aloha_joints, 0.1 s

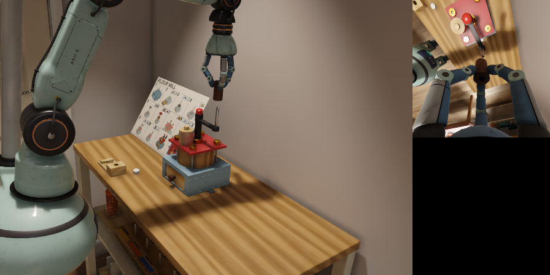R joints 5 11 80 1 82 48, 478 -42 387, 0 0 -100, 59 -80 -1, 24, tips 0 -19 146, 17 10 146, -18 10 146. Torso joints 283. Base. Camera -203 -941 641, 54 76 -36, 82 -57 5
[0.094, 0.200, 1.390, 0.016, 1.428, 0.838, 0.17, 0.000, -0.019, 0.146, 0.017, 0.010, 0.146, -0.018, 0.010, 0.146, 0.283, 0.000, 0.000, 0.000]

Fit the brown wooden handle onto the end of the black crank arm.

[0.095, 0.218, 1.406, 0.036, 1.398, 0.834, 0.06, 0.000, -0.006, 0.141, 0.001, 0.002, 0.138, -0.002, 0.001, 0.137, 0.283, 0.000, 0.000, 0.000]
